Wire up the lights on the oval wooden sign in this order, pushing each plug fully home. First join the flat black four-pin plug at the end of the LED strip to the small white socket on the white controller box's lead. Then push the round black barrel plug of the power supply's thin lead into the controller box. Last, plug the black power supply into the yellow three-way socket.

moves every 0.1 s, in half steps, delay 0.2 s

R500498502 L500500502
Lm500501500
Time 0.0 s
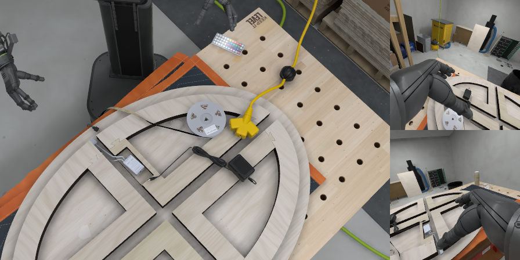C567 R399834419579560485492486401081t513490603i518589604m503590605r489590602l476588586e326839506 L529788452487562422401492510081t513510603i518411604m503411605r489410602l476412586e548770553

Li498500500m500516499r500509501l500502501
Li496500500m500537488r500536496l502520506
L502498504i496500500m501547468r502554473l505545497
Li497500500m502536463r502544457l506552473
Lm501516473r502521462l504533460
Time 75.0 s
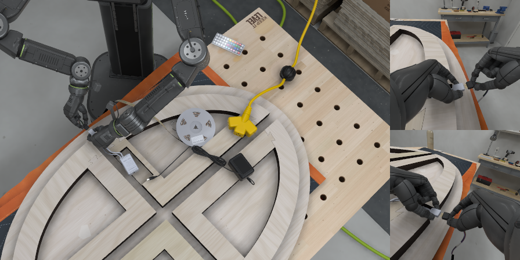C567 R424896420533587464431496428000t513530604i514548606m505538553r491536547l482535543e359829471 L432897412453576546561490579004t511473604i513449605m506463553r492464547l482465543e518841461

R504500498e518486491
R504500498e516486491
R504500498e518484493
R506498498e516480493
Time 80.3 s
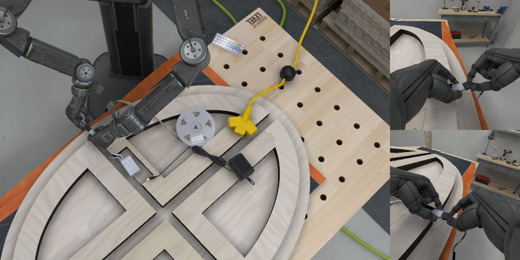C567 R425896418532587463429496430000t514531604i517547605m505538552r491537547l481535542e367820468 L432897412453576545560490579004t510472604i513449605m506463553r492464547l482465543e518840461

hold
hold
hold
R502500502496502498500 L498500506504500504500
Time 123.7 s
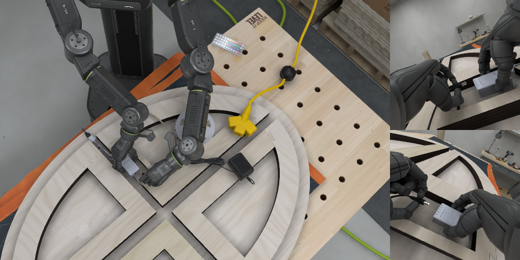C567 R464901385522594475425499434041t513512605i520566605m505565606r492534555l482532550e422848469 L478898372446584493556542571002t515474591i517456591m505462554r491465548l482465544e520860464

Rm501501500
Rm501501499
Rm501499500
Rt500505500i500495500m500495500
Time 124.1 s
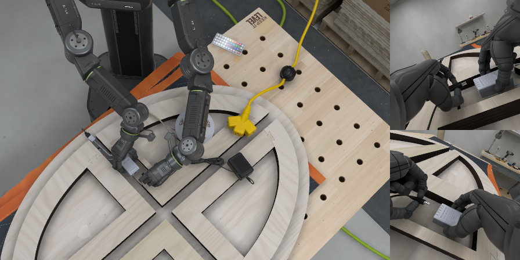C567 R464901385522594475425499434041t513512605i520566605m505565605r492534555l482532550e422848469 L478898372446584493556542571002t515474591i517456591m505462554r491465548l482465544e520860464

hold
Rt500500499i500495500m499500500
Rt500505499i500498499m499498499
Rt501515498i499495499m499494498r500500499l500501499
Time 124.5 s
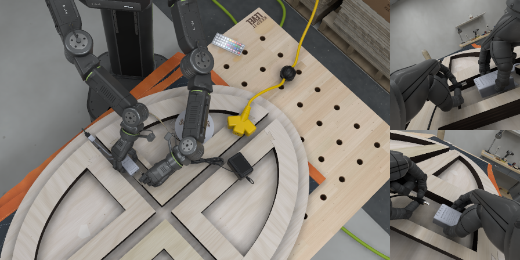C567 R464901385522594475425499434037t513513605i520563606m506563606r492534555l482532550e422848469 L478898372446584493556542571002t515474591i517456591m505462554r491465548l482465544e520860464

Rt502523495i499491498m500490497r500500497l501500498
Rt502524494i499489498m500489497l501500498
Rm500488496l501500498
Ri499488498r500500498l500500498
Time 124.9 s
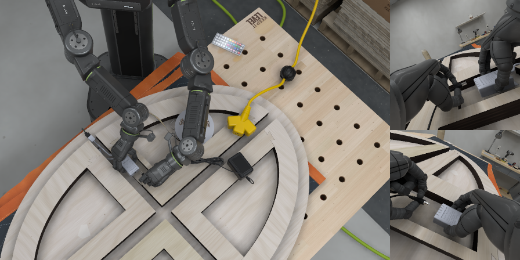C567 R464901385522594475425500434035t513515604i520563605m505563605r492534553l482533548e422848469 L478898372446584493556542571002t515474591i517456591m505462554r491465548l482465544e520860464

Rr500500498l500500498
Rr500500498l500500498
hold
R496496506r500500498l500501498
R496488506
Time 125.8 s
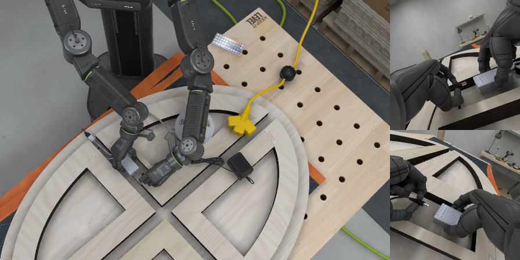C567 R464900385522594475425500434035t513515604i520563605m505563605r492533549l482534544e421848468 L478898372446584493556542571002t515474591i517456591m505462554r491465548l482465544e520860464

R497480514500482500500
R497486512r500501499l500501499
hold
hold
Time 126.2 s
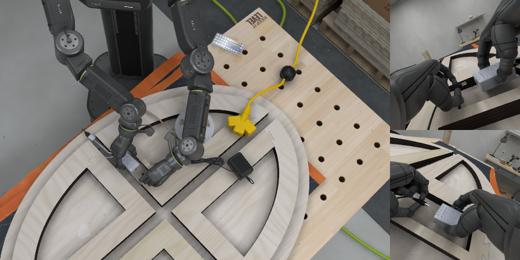C567 R465897387523594477431499428035t513515604i520563605m505563605r492534548l482534543e416845466 L478898372446584493556542571002t515474591i517456591m505462554r491465548l482465544e520860464

hold
hold
hold
hold
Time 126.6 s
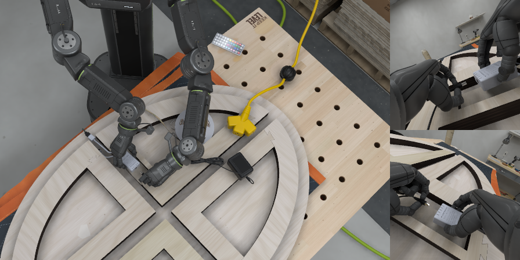C567 R465896387524594477432499427035t513515604i520563605m505563605r492535547l482535542e414844466 L478898372446584493556542571002t515474591i517456591m505462554r491465548l482465544e520860464

hold
L494498510498498498500
L489498514496498498500
L487498517494496496500
L487498519494496496500
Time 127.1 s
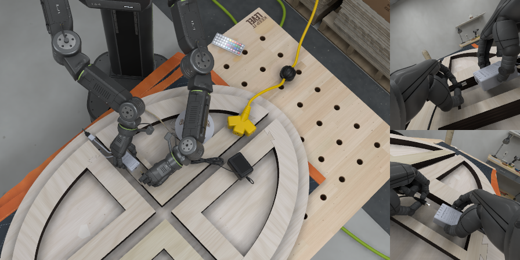C567 R465896387524594477432499427035t513515604i520563605m505563605r492535547l482535542e414844466 L477898372446584492556542571002t515474591i517456591m505462554r491465548l482465544e521860464

L487498519494496496500
L487498517496498496500t500496498i500505497
L489498514t500497499
hold
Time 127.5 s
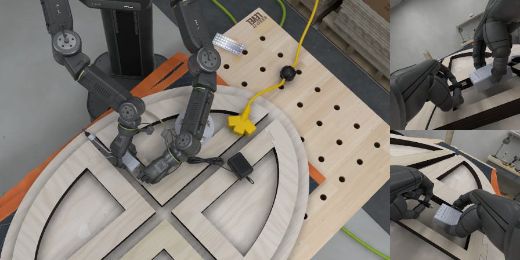C567 R465896387524594477432499427035t513515604i520563605m505563605r492535547l482535542e414844466 L476898374449585488555543571002t515474591i517456591m505462554r491465548l482465544e527862467

L496498506i501504498
Lm500500501
hold
hold
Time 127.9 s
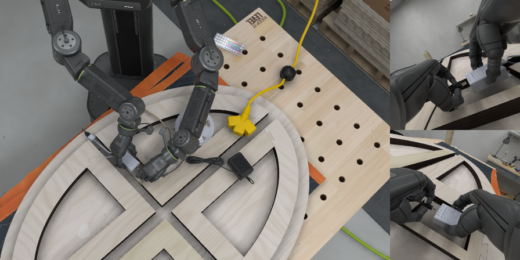C567 R465896387524594477432499427035t513515604i520563605m505563605r492535547l482535542e414844466 L475898375450586487556543571002t515474591i516457591m505462554r491465548l482465544e529862468

L496500504498500498500
L496502506496500498500
L494502506496500496500
L494502506496500496500
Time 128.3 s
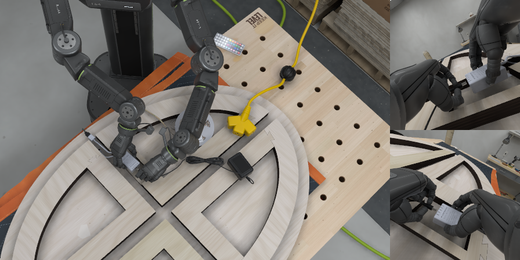C567 R465896387524594477432499427035t513515604i520563605m505563605r492535547l482535542e414844466 L475898375450586488556543571002t515474591i516456591m505462555r491465548l482465544e529862468

hold
hold
hold
L500498506
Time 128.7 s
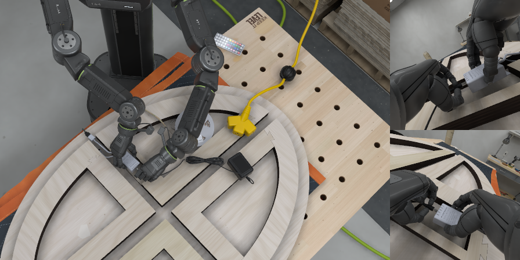C567 R465896387524594477432499427035t513515604i520563605m505563605r492535547l482535542e414844466 L474899376452586486557543570002t515474591i516456591m505462555r491465548l482465544e530862468

hold
L498498508
L496498508
L492498510500502498500
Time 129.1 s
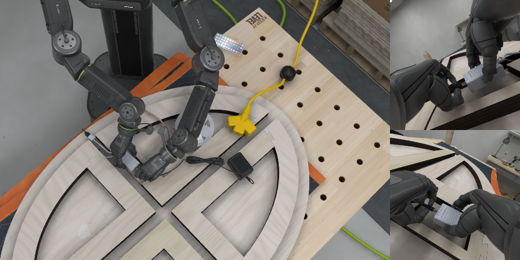C567 R465896387524594477432499427035t513515604i520563605m505563605r492535547l482535542e414844466 L474899376452586486557543570002t515474591i516456591m505462555r491465548l482465544e530862468

L492498510
L492496510
L492498510500500500500
hold
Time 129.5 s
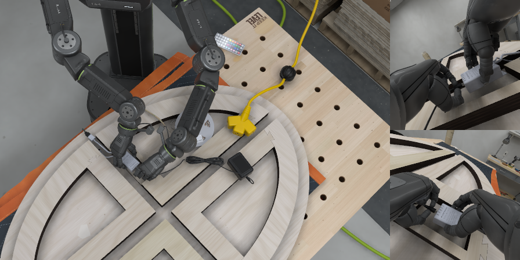C567 R465896387524594477432499427035t513515604i520563605m505563605r492535547l482535542e414844466 L473899377452587486558543570002t515474591i516456591m505462555r491465548l482465544e531862468

hold
hold
hold
L498496502t500496498i500505497
L496496502500500502500t500495498m500500499
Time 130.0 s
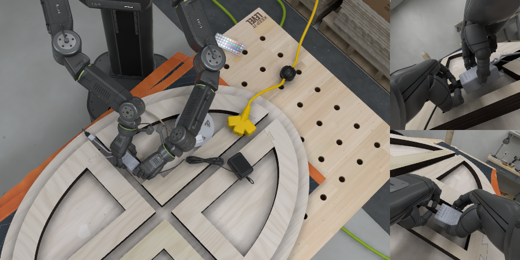C567 R465896387524594477432499427035t513515604i520563605m505563605r492535547l482535542e414844466 L473899378452587486557543570002t515474591i516456591m505462555r491465548l482465544e531862469

Li501505497r500500499
Ll500500499
L498496504m500500499r500499499
hold
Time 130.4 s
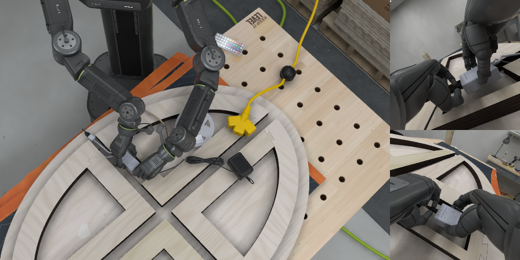C567 R465896387524594477432499427035t513515604i520563605m505563605r492535547l482535542e414844466 L472899377451586486557543570002t515474591i516457591m505462554r491465548l482465544e531863469

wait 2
L494498506
L492498510
L487498513e504494500
L487498513
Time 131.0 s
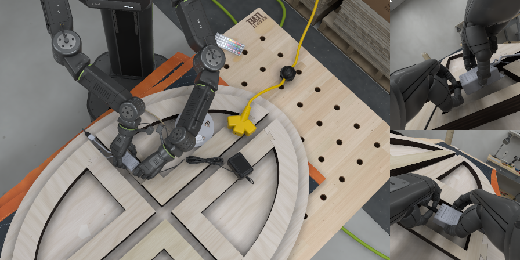C567 R465896387524594477432499427035t513515604i520563605m505563605r492535547l482535542e414844466 L472899378451586486557543570002t515474591i516457591m506462553r492464547l482465543e531863469

L485498515t501494497i501506496
L485498515t502493497i502507496
Lt503492496i502508495
Rt506522495i499488497m500488497r499501500 L488498509t503491496i502509494
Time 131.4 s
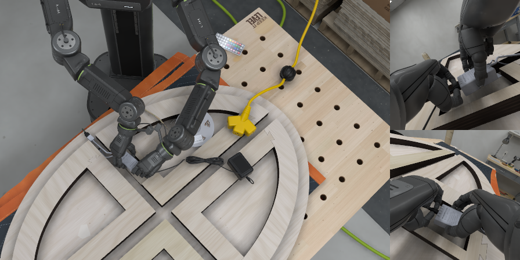C567 R464896387524594477432499427035t510515604i520562605m505563605r492535547l482535542e413844466 L471899379451586486557543570002t513474591i516457591m506462553r492464547l482465543e532862469

Lt503490496i502510494
Rt508523495 Lt503490496i502510493
hold
hold
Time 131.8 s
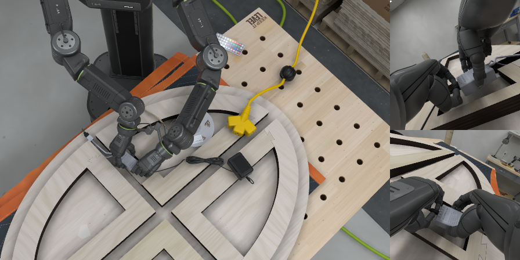C567 R464896387523594477432499427035t509515604i520562605m505563605r491536547l482535542e413844465 L471899380451586486557543570001t513473590i516457591m506462553r492464547l482465543e533862469

Rt509524494 L492498506
L496498502
L500498498
L504498496
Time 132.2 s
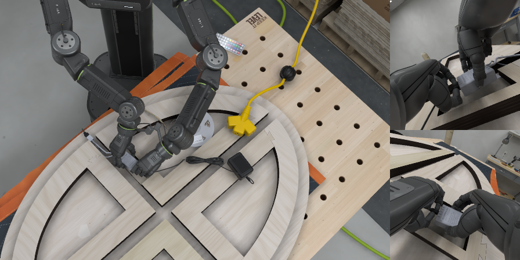C567 R464896387523594477432499427035t510515604i520561605m505562605r491536547l482535542e413844465 L471899379451586486557543570001t513473590i516457591m506462553r492464547l482465543e533862469

L506498494
hold
hold
Lt503492497i501509494m500500499
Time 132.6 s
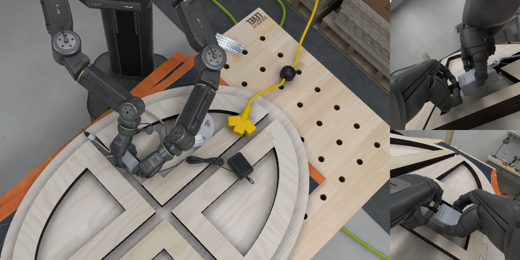C567 R465896387524594477432499427035t515514605i520561605m505561605r491536547l482535542e414844466 L472899378451586486557543570001t513473590i516457591m506462553r492464547l482465543e532862469

Rt501524494m499491497 Lt503495499i501506497
Lt503497499i500505497
hold
Lt502496498
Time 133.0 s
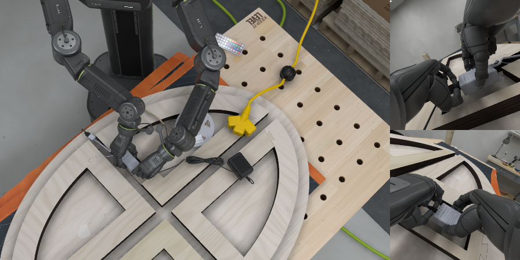C567 R465896387524594477432499427035t515514605i520562605m505561605r491536547l482535542e414844466 L472899378451586486557543570001t514474590i517457591m506462552r492464547l482465543e532862469

hold
L498498502
Rt500524494
L500498500
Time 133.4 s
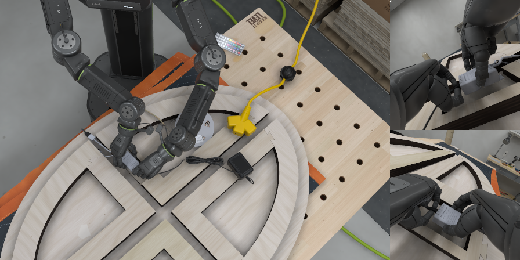C567 R465896387524594477432499427035t515514605i520562605m505561605r491536547l482535542e414844466 L472899378451586486557543570002t515474591i516457591m506462552r492464547l482465543e532862469

hold
L502498500
hold
hold
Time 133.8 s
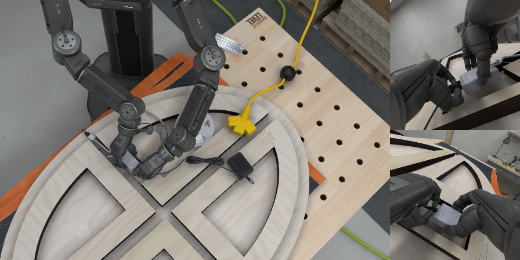C567 R465896387524594477432499427035t514514604i520562605m505562605r491536547l482535542e414844466 L472899377451586486557543570002t516474591i516457591m506462552r492464547l482465543e531862468

hold
L498496502498506498500
L498496502496512496500
L498496502496516494500
L498498504496518494500
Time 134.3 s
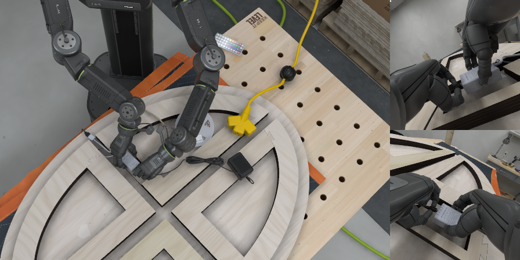C567 R465896387524594477432499427035t513514604i520562605m505562605r491536547l482535542e414844466 L473899377451586486558543569002t516474591i516457591m506462552r492464547l482465543e531862468

L496496504496518496500
Rt500524494 L496496504496518496500
hold
L496498506
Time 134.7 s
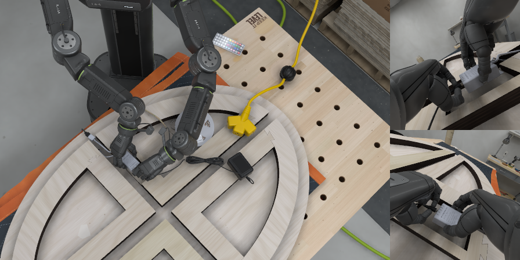C567 R465896387524594477432499427035t513514604i520562605m505562605r491536547l482535542e414844466 L473899377453587489564543563002t516474591i516457591m506462552r492464547l482465543e527862466

L494498508498502498500t499496499
L494498510
L494498510
hold
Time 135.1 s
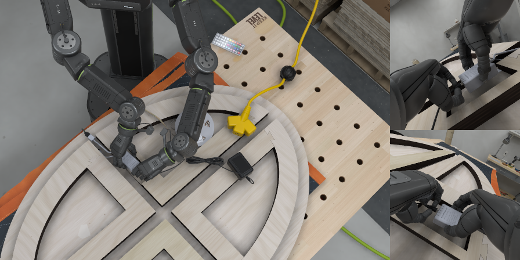C567 R465896387524594477432499427035t512515604i520562605m505562605r491536547l482535542e414844466 L472899377453588491569543558002t516474591i516457591m506462552r492464547l482465543e524861465

L494498506
hold
hold
hold
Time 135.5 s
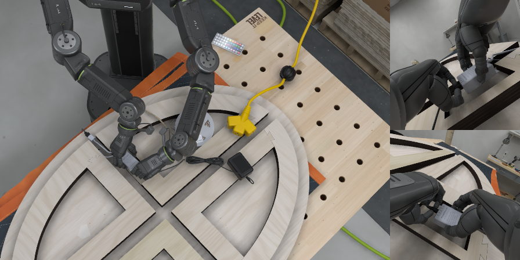C567 R465896387524594477432499427035t512515604i520562605m505562605r491536547l482535542e414844466 L472899378454588490569543558002t515475591i516457591m506462552r492464547l482465543e525861466

hold
L500496504
L502496504
hold
L502498504500498500500
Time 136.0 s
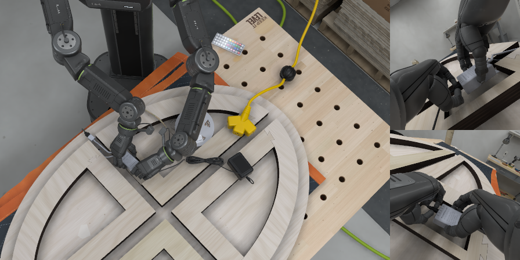C567 R465896387524594477432499427035t512515604i520562605m505562605r491536547l482535542e414844466 L471899378454588490569543558002t515475591i516457591m506462552r492464547l482465543e525861466

hold
L500498504
hold
hold
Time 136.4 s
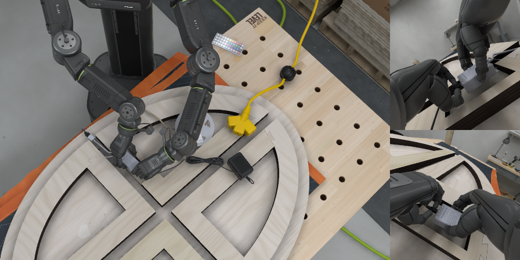C567 R465896387524594477432499427035t512515604i520562605m505562605r491536547l482535542e414844466 L472899378454588490569543558002t515475591i516457591m506462552r492464547l482465543e526862466

L496496506
L494496508
L494498508
L494498508
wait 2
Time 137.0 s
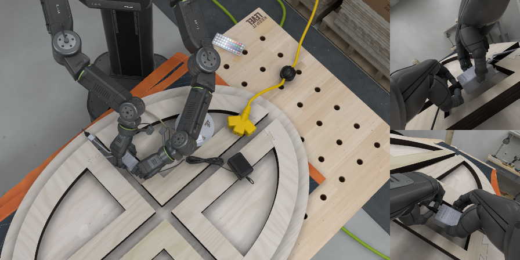C567 R465896387524594477432499427035t512515604i520562605m505562605r491536547l482535542e414844466 L472899378454588490569543559002t515475591i516457591m506462552r492464547l482465543e526862466

L496498506
Rt504523494m501489497 Lt500494497
Lt501493497i502506496
Lt501492496i502507495
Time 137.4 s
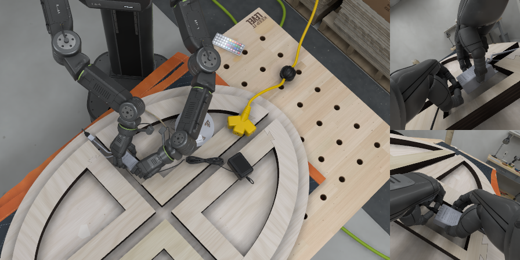C567 R465896387524594477432499427035t511515604i520562605m505562605r491536547l482535542e414844466 L471899379454588490569543559002t514475591i516457591m506462552r492464547l482465543e527862466

Lt501491496i501509494
Lt502491496
Lt503490496i502510494
Li502510493
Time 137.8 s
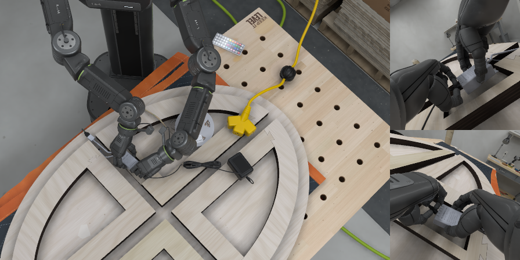C567 R464896387524594477432499427035t512515604i520561605m506562605r491536547l482535542e414844466 L471899379454588490569543559001t513474590i516457591m506462552r492464547l482465543e527862466

hold
L496498504
L498498502500498500500
Rt505524494m499489497 L498498504502494502500
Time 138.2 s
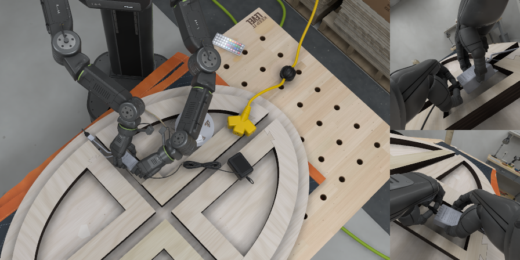C567 R464896387524594477432499427035t511515604i520561605m506562605r491536547l482535542e414844466 L472899379454588490569543559001t513474590i516457591m506462552r492464547l482465543e527862466

L498498504504488504500
L498500506504482506500
L498500504504478506500
L498500506506476506500
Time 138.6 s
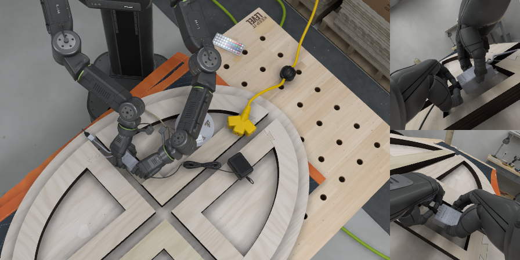C567 R464896387524594477432499427035t513515604i520562605m505562605r491536547l482535542e414844466 L472899378453588490566543561001t514474590i516457591m506462552r492464547l482465543e528862467

L498500506506478506500t503491497i502509494
L498500506506478506500t503490496i502510493
L498500504504482504500e512492503
hold
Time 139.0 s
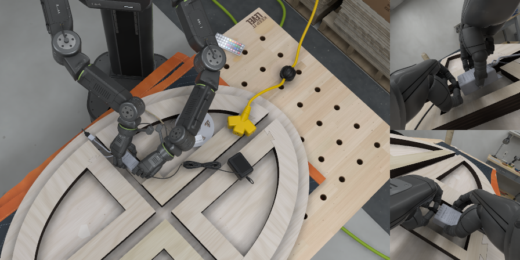C567 R465896387524594477432499427035t513515604i520562605m505562605r491536547l482535542e414844466 L472899378451586486556543570001t514474590i516457591m506462552r492464547l482465543e532863469

L496498504
hold
hold
hold
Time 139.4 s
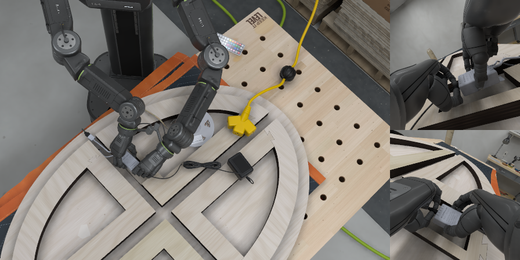C567 R464896387524594477432499427035t513515604i520562605m505562605r491536547l482535542e414844466 L472899378451586484550543575001t513473590i516457591m506462552r492464547l482465543e534861470

L498498502
L500498502
L502498500
hold
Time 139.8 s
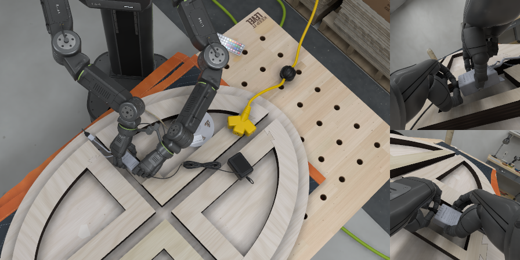C567 R464896387524594477432499427035t513515604i520562605m505562605r491536547l482535542e414844466 L472899378451585484550543575001t513473590i516457591m506462552r492464547l482465543e534861470

Lt503492497i501509494
Rt501524494m500490497 Lt503495499i501506496
Lt503497499i501505497
hold
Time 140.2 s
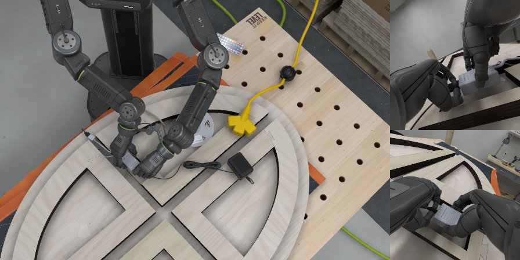C567 R465896387524594477432499427035t514514604i520562605m505562605r491536547l482535542e414844466 L472899378451586484550543575001t514474590i517457591m506462552r492464547l482465543e534861470

hold
Li499505496
hold
L500496502
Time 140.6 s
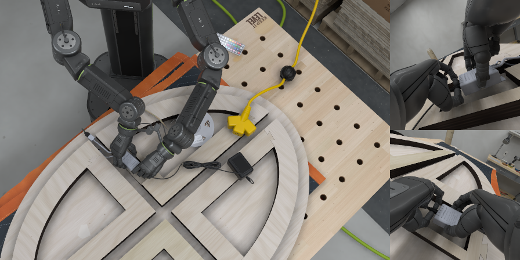C567 R465896387524594477432499427035t512515604i520562605m506562605r491536547l482535542e414844466 L472899378451586484550543575002t515474591i519457591m506462552r492464547l482465543e534861470

hold
L500498500
L500498500
L500498500
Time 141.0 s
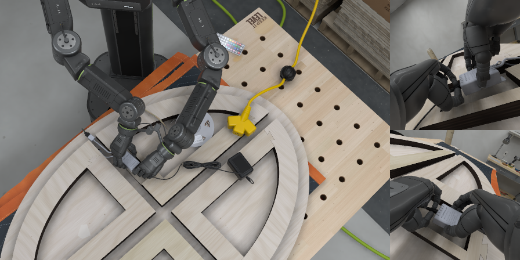C567 R465896387524594477432499427035t513515604i520562605m506562605r491536547l482535542e414844466 L472899378451586484550543575002t516474591i517457591m506462552r492464547l482465543e534861470

hold
hold
hold
L502498502
L506498498
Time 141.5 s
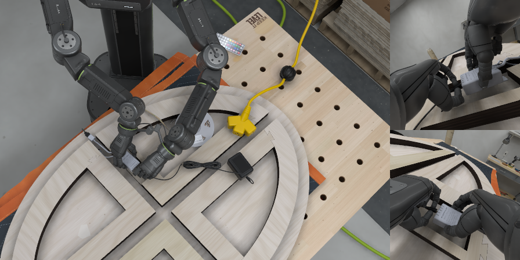C567 R465896387524594477432499427035t513515604i520562605m506562605r491536547l482535542e414844466 L473899377451585484550543575002t516474591i517457591m506462552r492464547l482465543e534862470

L508498496
L508498496
hold
L502496500
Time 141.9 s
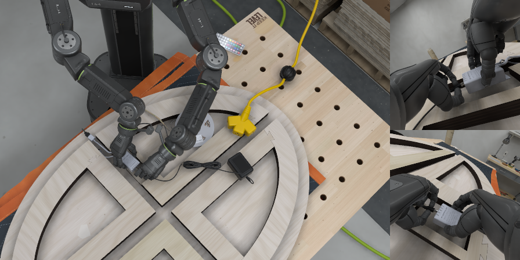C567 R465896387524594477432499427035t513515604i520562605m506562605r491536547l482535542e414844466 L474899377451586484550543575002t516474591i517457591m506462552r492464547l482465543e533862469

hold
hold
hold
L498498504496504496500t501495498
L496496504492508494500i500506496
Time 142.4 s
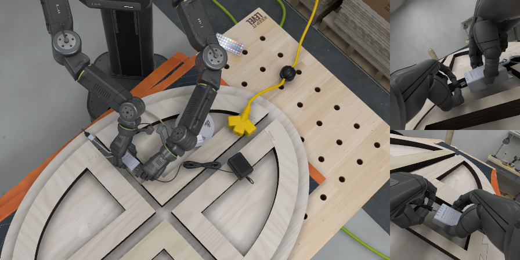C567 R465896387524594477432499427035t513515604i520562605m506562605r491536547l482535542e414844466 L475899376451586484550543575002t516474591i517457591m506462552r492464547l482465543e533862469

L494496504490510490500
L494496506490510490500
hold
L498496504496504496500
